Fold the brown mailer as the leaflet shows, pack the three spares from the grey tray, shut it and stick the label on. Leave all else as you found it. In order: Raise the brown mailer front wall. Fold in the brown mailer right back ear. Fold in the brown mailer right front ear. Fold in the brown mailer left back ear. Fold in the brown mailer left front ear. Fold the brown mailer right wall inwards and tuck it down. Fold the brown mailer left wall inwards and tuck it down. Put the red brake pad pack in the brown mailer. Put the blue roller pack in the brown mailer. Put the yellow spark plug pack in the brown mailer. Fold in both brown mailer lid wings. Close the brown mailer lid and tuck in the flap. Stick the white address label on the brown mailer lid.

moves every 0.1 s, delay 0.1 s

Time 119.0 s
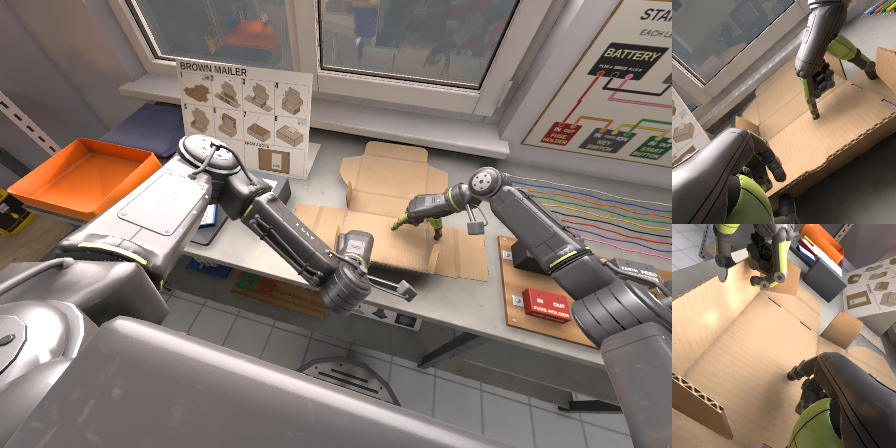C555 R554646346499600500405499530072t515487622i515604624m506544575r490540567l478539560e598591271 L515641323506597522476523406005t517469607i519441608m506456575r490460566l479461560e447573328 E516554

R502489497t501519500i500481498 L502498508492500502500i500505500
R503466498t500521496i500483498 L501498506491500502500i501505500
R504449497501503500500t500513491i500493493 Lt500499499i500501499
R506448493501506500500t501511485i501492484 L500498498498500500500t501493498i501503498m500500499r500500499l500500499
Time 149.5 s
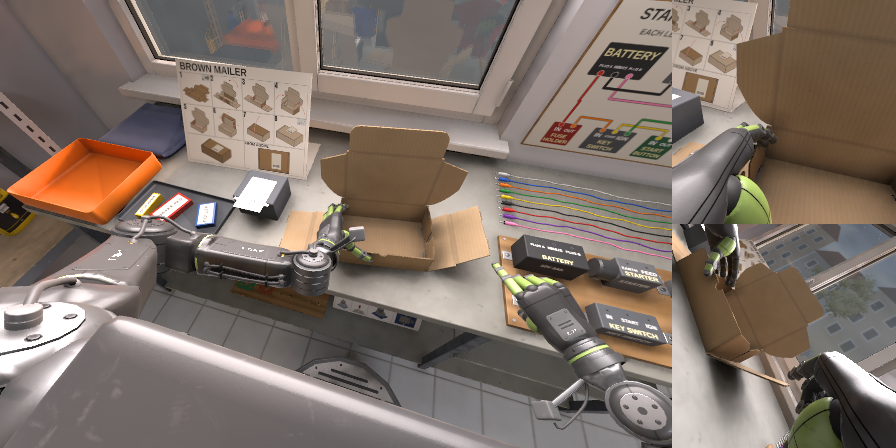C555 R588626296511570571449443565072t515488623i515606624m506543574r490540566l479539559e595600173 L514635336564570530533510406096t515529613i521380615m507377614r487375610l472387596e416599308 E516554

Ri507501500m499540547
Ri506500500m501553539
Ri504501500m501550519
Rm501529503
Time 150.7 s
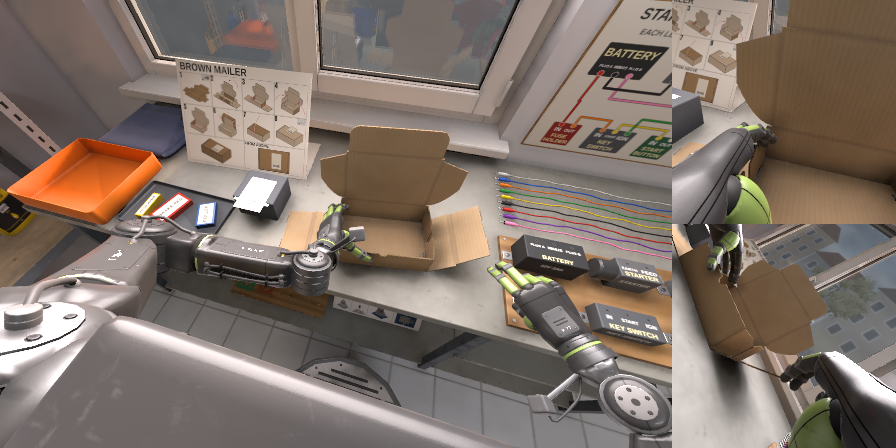C555 R589630299511569571449442564082t515498624i524596625m506595625r490540566l479539559e594603176 L514635336564570530533510406096t515529613i521380615m507377614r487375610l472387596e416599308 E516554

R503509505t500505501i500497501m500496500
R503508505t500499500i500500499m500501500r500500501
R502506509m500501500
R502503516t500498499i500501500
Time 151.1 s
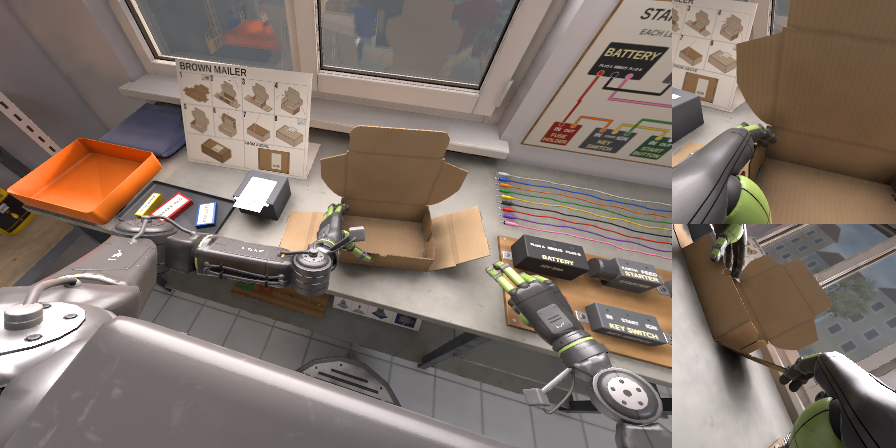C555 R591634301511569571449442564076t515502625i524593625m506593625r490540566l479539559e592607178 L514635336564570530533510406096t515529613i521380615m507377614r487375610l472387596e416599308 E516554

R502500519
R500497518499500500500e517497516
R494492513498499500500t500502500i500498500m500499500e517494513
R487486507495499500500t500507501i500495500m500496500r500500498l500500499e508499510
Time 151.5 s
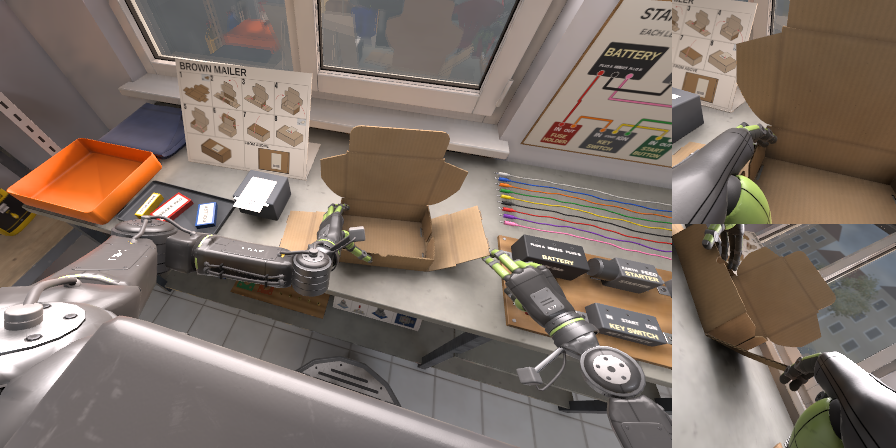C555 R591633309511570571449443564078t515501624i524594626m506593625r490540566l479539559e597608185 L514635336564570530533510406096t515529613i521380615m507377614r487375610l472387596e416599308 E516554

R481481505493499500500t500514501i500493501m500493500r500500497l500500497
R480479506490497499500t501520499i499490500m500489499l501500497
R480479507488494497500t500513499i500493500m500493499r500500497
R480480508486493497500t499492499i500502499m500502500r500500502l500500502
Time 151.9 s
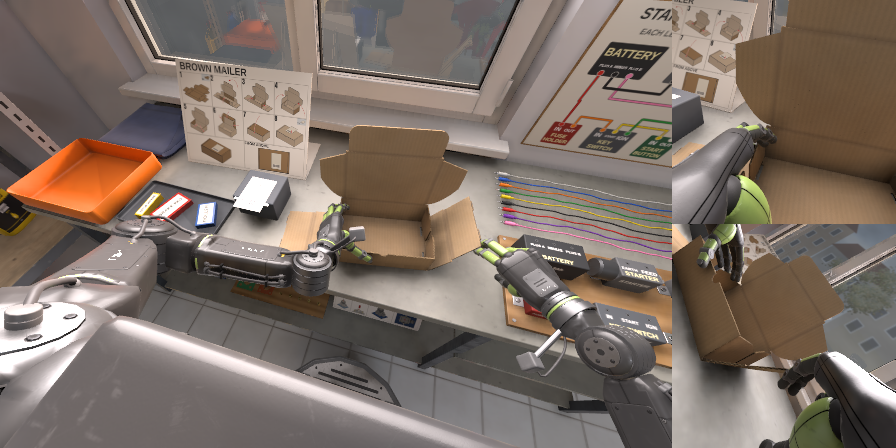C555 R584626311509578562445452569052t516517625i523584626m506584625r490540564l479539557e598610191 L514634336564570530533510406096t515529613i521380615m507377614r487375610l472387596e416599308 E516554

R480481507486493497500t499489500i501504499m500503500r500500502l500500502
R484485506489493497500i501505499
R487490505492493497500t500497500r500500501l500500501
R488492504493493497500l500500501
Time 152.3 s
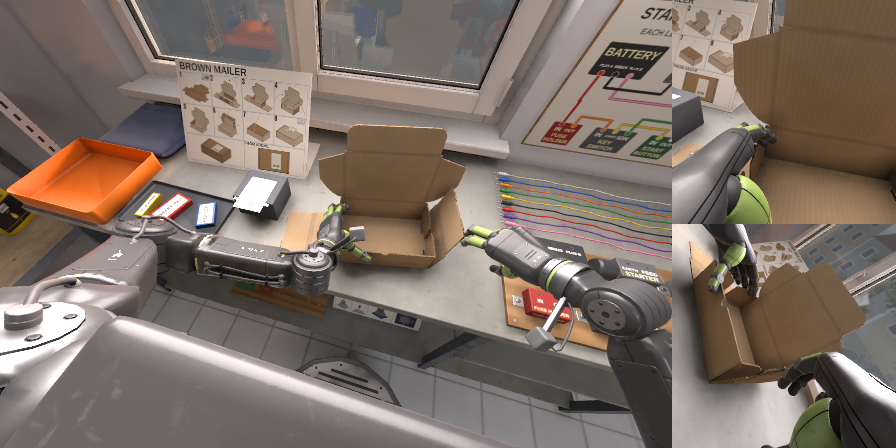C555 R576619313507588547436468570063t515509624i524586625m506586625r490540565l479539559e605610206 L514634336564570530533510406096t515529613i521380615m507377614r487375610l472387596e416599307 E516554

R488492504493492498500t500502500i500499500
R488494505494492499500t500502500i500498500m500498500
R488495505494492500500
R487496505494491501500i500499501m500498501
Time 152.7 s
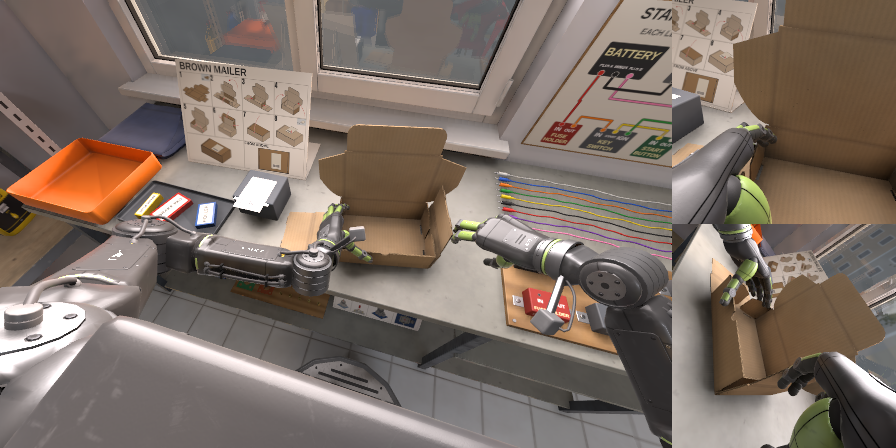C555 R571617315505592539428476565061t515509624i524585625m506585625r490540566l479539559e609607217 L514634336564570530533510406096t515529613i521380615m507377614r487375610l472387596e416599307 E516554

R487496506494491501500i500499500m500500501
R488497505495492502500t500505500i500497500m500498500
R489499504496493503500t501510499i499495499m500496499r500500497l500500498
R493499502498495502500t500501500i500501500m500498500r500500501l501500500
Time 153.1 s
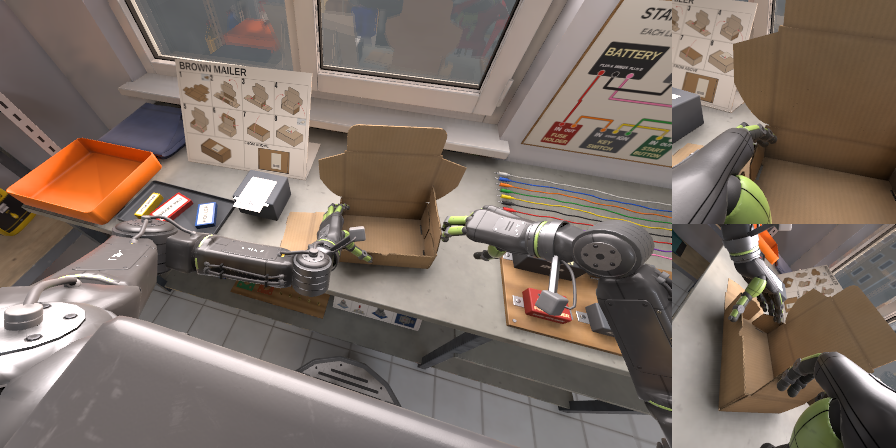C555 R566617317498595531421480557056t515512624i524581625m506583625r490540566l479539559e609606226 L514634336564570530533510406096t515529613i521380615m507377614r487375610l472387596e416599307 E516554

Rr500500501l500500501
R499499500500500500500
Ri501503500
Rt500499500
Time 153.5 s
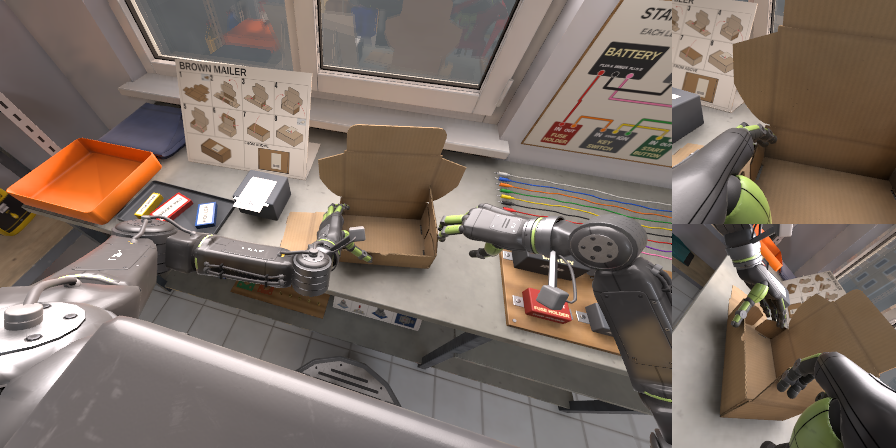C555 R565617318496595529419480555055t515512624i524581625m506582625r490540566l478539560e609606229 L514634336564570530533510406096t515529613i521380615m507377614r487375610l472387596e416599307 E516554

R495499502498497501500i500503501
R490500504496493502500t500502500i500500501m500499500
R488502507494489504500t500501500
R487504508494486507500t500501500
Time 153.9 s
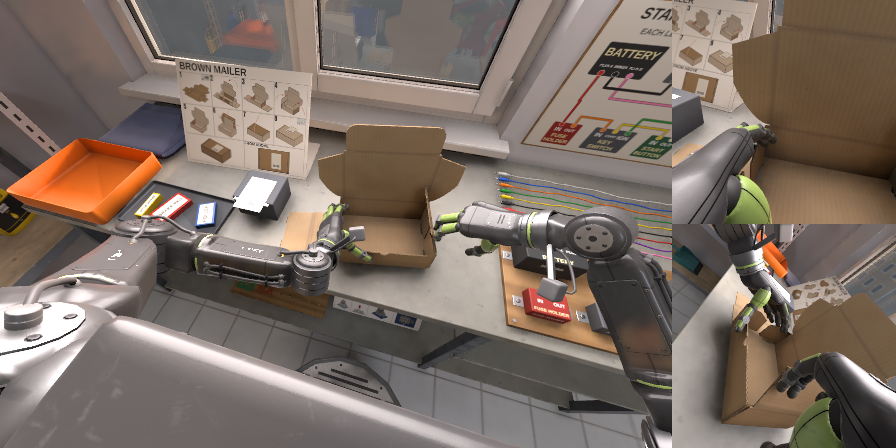C555 R562617319492596525416480550054t515512624i523580626m506582625r490540566l478539560e608606232 L514634336564570530533510406096t515529613i521380615m506377614r487375610l472387596e416599307 E516554

R488506508494485508500t500501500i500501499m500498500
R490506507495486508500i500501499m500499500
R492506506497486507500t500502500m500498500
R495505505498487507500i501504501
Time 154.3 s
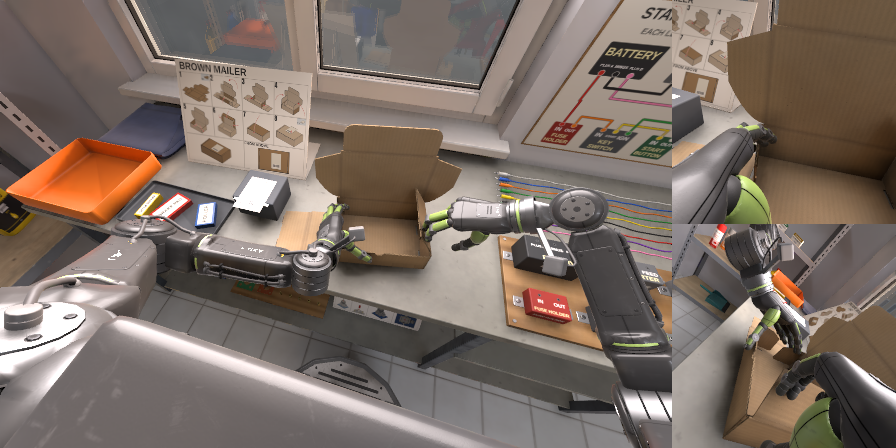C555 R558620322476596513409473533049t515513624i523575625m506580625r490540566l478539560e605606242 L514635336564571530533510406096t515529613i521380615m506376614r487375610l472387596e416599307 E516554

R496505505498487506500i501505501
R495507505499488505500i501503501m500499500
R493511504499493504500t500505500i500499500m500497499r500500499l501500499
R491514502t500504500i500499500m500497500r499500500l501500500
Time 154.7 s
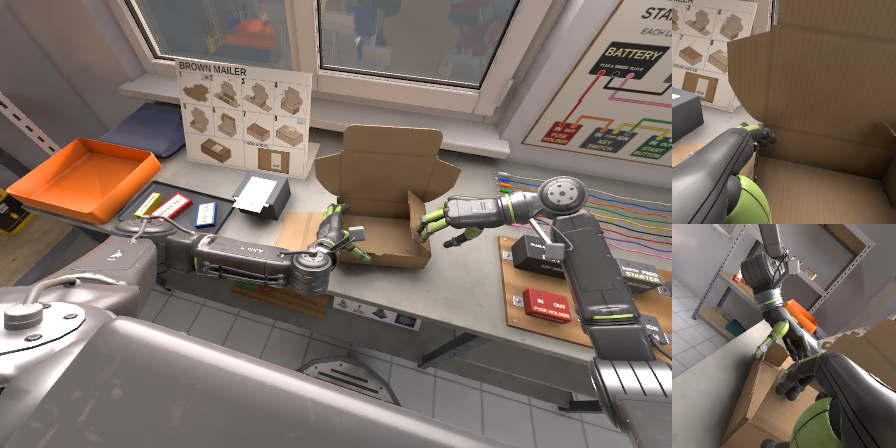C555 R556623325465594506408465516048t515514624i524576625m506579625r490540566l478539560e601605250 L514635336564571530533510406096t515529613i521380615m506376614r487375610l472387596e416599307 E516554

R492515500500500498500t500506500i499497500m500497500r500500499l500500499
R494515500500500494500t501512498i499492499m500494499r500500497l500500498
R496513500499500491500t502522495i499487498m500489497
R498511499499500489500t502524493i499486497m500486496r500500497l501500497
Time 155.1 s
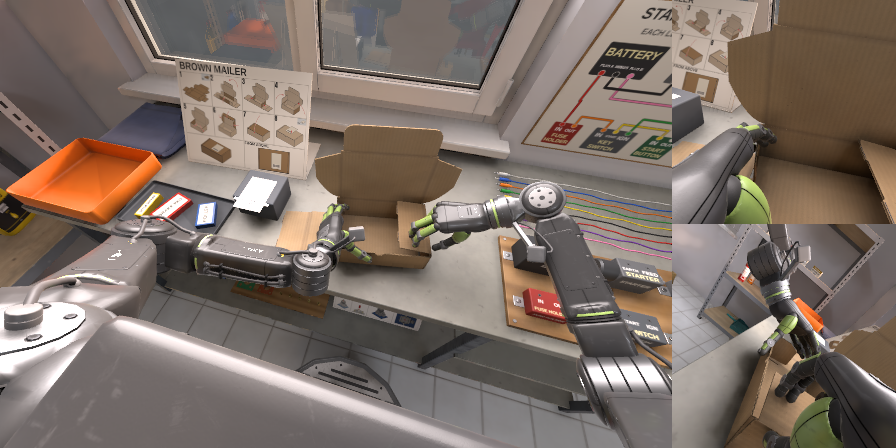C555 R553629325469595505406469515034t516524624i523572625m506574625r490540564l479539558e599607251 L514635336564570530533509406096t515529613i521380615m506376614r487375610l472387596e416599307 E516554

R499509499498500487500t499494501i500503500m500501501r500500502l500500502
R498509499498500487500t499491502i500504501m500505502r500500503 L500500499
R498510499498501486500t499487504i501507502m500507504r500500502l500500502
R499511498498501487500t500496501m500505503r500500501l500500501
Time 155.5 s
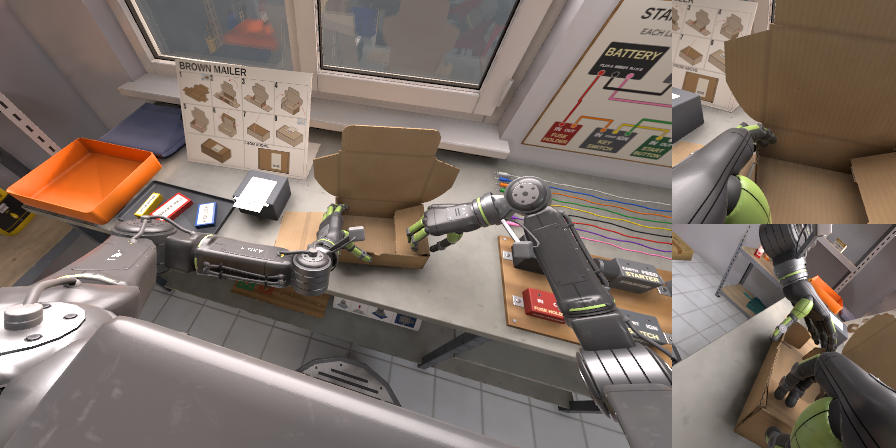C555 R553632325487599502402486516032t515524624i523571625m506570623r490540565l479539559e599605254 L514635336564571530533509406096t515529613i521380615m506376614r487375610l472387596e416599307 E516554

R501510498498500488500t500506500i500498500m500499501l501500500
R502509498499500490500t501509498i499496499m500496499r500501498l500500498
R503507498499500492500
R503505499499500494500
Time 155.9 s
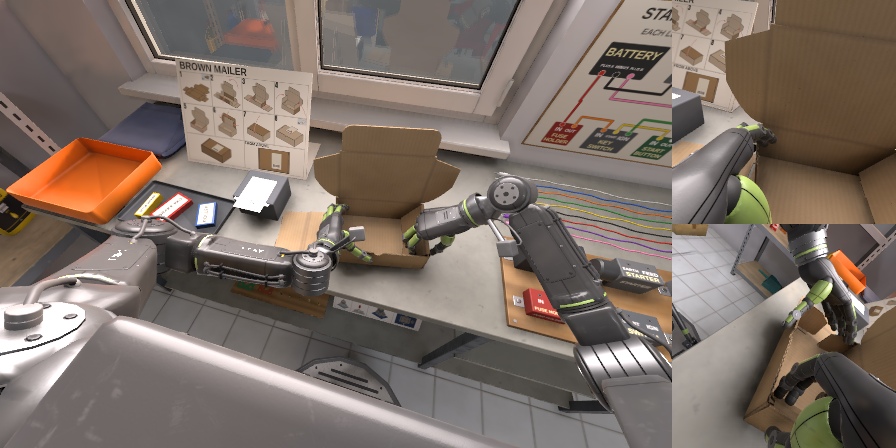C555 R553636325502600500401502516028t515528624i523570625m506571625r490540564l479539558e599604256 L514635336564571530533509406096t515529613i521380615m506376614r487375610l472387596e416599307 E516554

R503504499499500495500i500499500r500500499l500500499
R503503498
R503502498500501498500
hold
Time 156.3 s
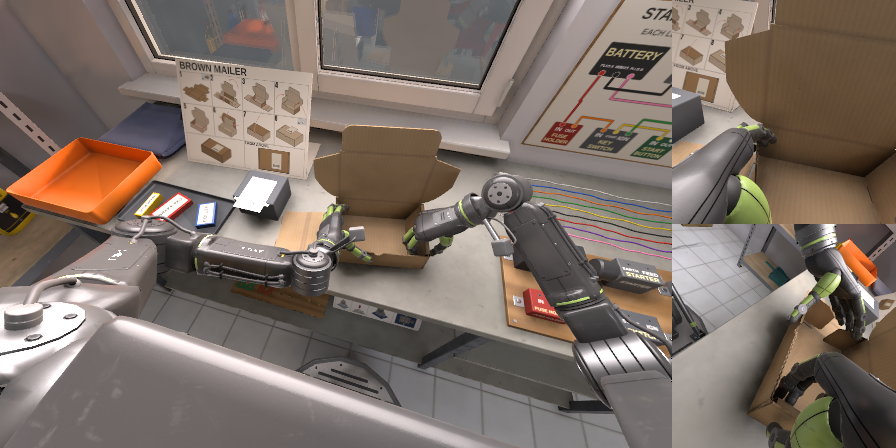C555 R554637325507600499402507516025t516530623i523570625m506570624r490541563l478539557e599603257 L514635336564570530533509406096t515529613i521380615m506376614r487375610l472387596e416599307 E516554

Rt500501500i500498500m500498500
hold
hold
Rt500501500i500498500m500498500
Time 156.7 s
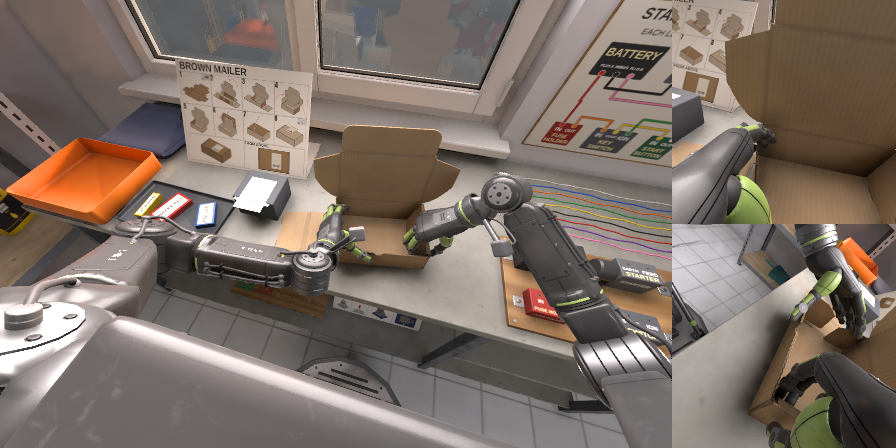C555 R554637325508600499402508516024t516531623i523569625m506570624r490541563l478539557e599603257 L514635336564570530533509406096t515529613i521380615m506377614r487375610l472387596e416599307 E516554

Ri500498500m500498500
Rt500501500i500497500
Rm500498500
Rt500501500m500498500
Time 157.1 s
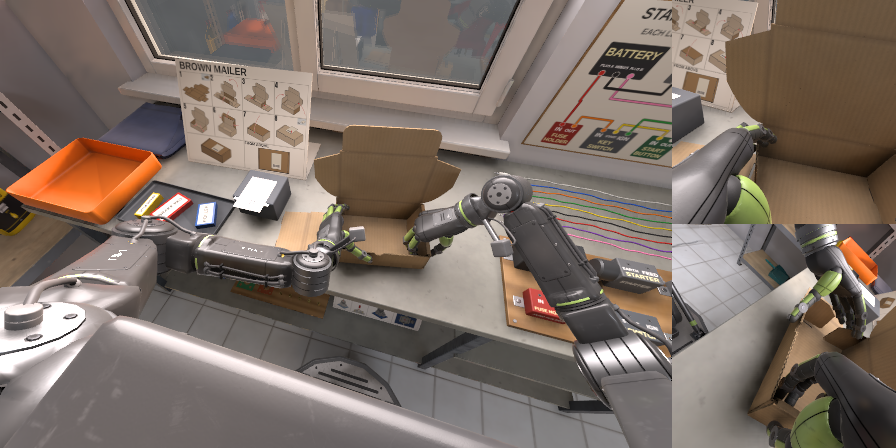C555 R554637325508600499402508516022t516532623i523568625m506569624r490541563l478539557e599603257 L514635336564570530533509406096t515529613i521380615m506377615r487375610l472387596e416599307 E516554

Rm500498500
Rt499501500i500498499m500498500
Rt499501500
Ri500498500m500498500
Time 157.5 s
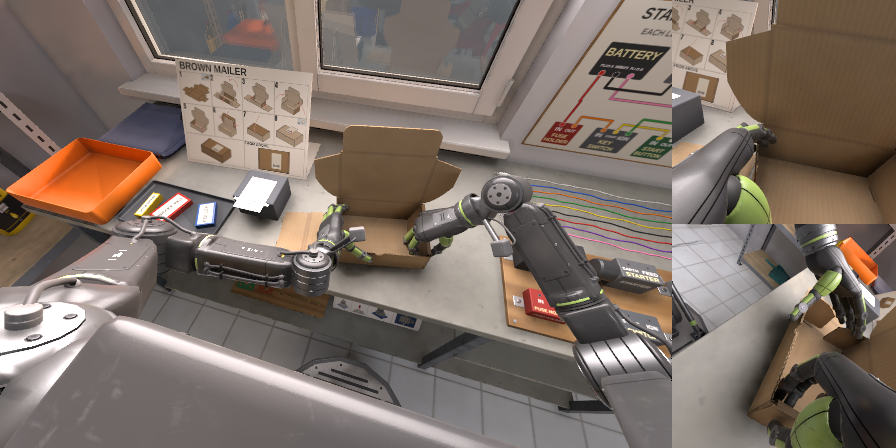C555 R554637325508600499402508516020t516533623i523567625m506568624r490541563l478539557e599603257 L514635336564570530533509406096t515529613i521380615m506377615r487375610l472387596e416599307 E516554

Rt500501500
R499500499500499500500m500498500
R495501500500498500500
R494501500500498499500t500503500i500497500m500497500
R497501499t500507499r500500499
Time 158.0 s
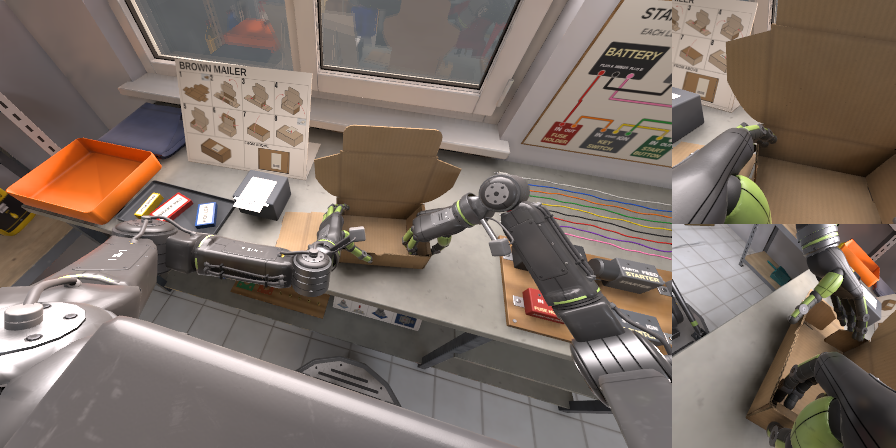C555 R553637325508600499401508514021t516530623i523566625m506566624r490541563l478539557e598603258 L514635336564571530533509406096t515529613i521380615m506377615r487375610l472387596e416599307 E516554

R500502499500500501500t500510498l501501499
R501502499500500502500t501513496i500497499m500498499
R501501498500500504500t501514496i500496499m500497499
R501500498501500507500i499495499m500496499r500500499l500500499
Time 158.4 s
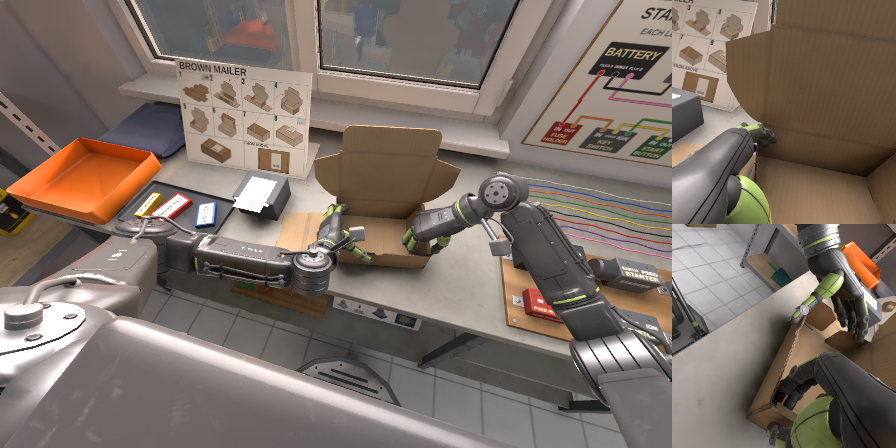C555 R553638325507600499401507514018t516532623i524565625m506565624r490541562l479540556e598603258 L514635336564571530533509406096t515529613i521380615m506377615r487375610l472387596e416599307 E516554

R501499499501500510500t501513496m500495498
R502498499501500512500t501514496i499493498m500494498
R502497499502500514500t501515496m500493498
R503497499502501515500t501515495i499492497r499501499l500500499
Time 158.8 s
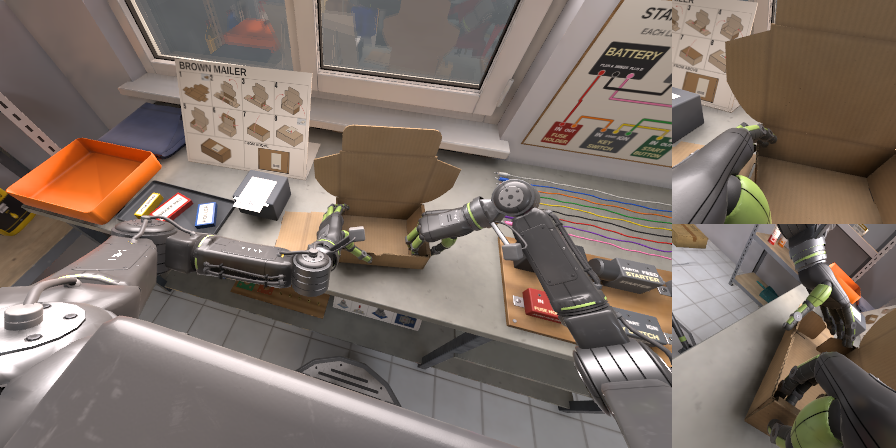C555 R553637325491600501401491513015t516534623i523564625m506565625r490541561l479540555e598605255 L514635336564571530533509406096t515529613i521380615m506377615r487375610l472387596e416599307 E516554

R503497499502501516500t501516494i499491497m499492497
R502498499502500516500t501517493i499490497m499491496
R501498499501500513500t501518494m499490496r500500499
Rt502518494i499489497m500489496
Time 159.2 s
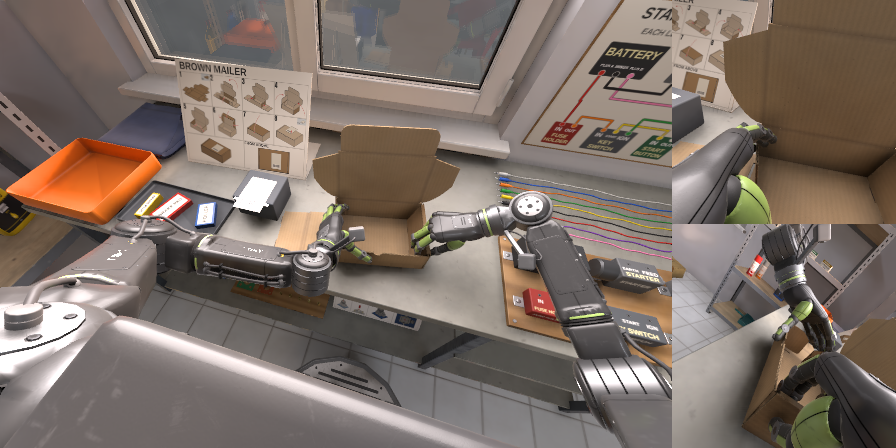C555 R554637325469595504406468513013t516536622i524564625m506564625r490541560l478540555e598608251 L514635336564571530533509406096t515529613i521380615m506377614r487375610l472387596e416599307 E516554

hold
Rt502519492i498488496m499488495l501501499
Rt502521491m499488494r500501499
R498498500500500496500t501511496i499494498m500494497r500500499
R496499500499500489500t501500500i501500500m501500500r500500501l500499501
